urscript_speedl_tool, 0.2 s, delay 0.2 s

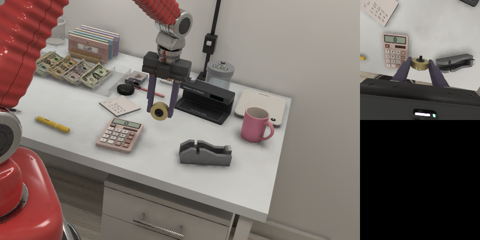R 38 663 1147, -1 100 -1, 97 1 -24, 53. Camera 784, 8 51 85, 99 -14 0

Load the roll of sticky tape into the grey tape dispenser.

speedl(in_tool([-0.041, 0.191, 0.024, -0.03, 0.01, -0.40]), a=5)
rq_move(170)
